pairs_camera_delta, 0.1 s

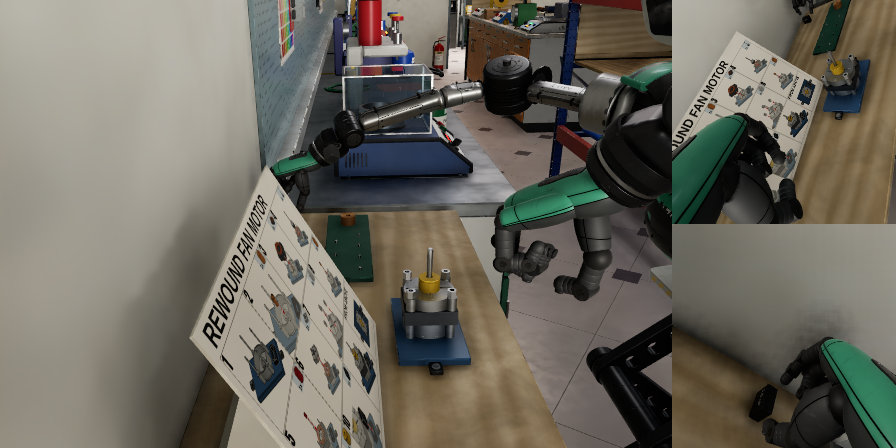R -114 -34 1251, -19 89 41, -98 -22 2, 26, tips 15 18 124, 15 75 125, 6 44 74, -10 40 66, -21 39 60. L 189 62 540, 2 92 40, 69 28 -67, 8, tips 18 -30 106, 18 -64 108, 6 -43 74, -10 -40 66, -21 -39 59. Base. Camera 1363, -3 -92 -39

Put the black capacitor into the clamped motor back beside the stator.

R: position x=-2 y=+3 z=+0 rotation rx=+0.0 ry=+0.0 rz=+0.1 grip=+1 thumb thumb_x=+0 thumb_y=-1 thumb_z=+0 index index_x=+0 index_y=+0 index_z=+0 middle middle_x=+0 middle_y=+0 middle_z=+0 ring ring_x=-1 ring_y=+0 ring_z=+0 little little_x=+0 little_y=+0 little_z=+1 | L: position x=+0 y=+0 z=+0 grip=+1 thumb thumb_x=+0 thumb_y=+0 thumb_z=+0 index index_x=+0 index_y=+0 index_z=+0 middle middle_x=+0 middle_y=+0 middle_z=+0 ring ring_x=+0 ring_y=+0 ring_z=+0 little little_x=+0 little_y=+0 little_z=-1 | base forward=+0 left=+0 turn_left=+0.0
